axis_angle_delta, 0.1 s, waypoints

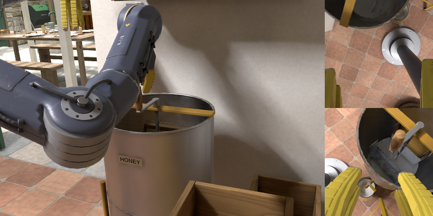R 529 43 493, -8 59 -80, 99 13 -1, 53. L 373 243 653, 0 0 -100, -8 -100 0, 110. Camera 465 -874 751, 15 93 -33, 98 -18 -4

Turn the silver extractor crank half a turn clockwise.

right position: 0.9 4.9 -2.0; rotation: 0.45 -0.01 -0.90 13.4; gripper: 4.5
left position: 0.0 0.0 0.0
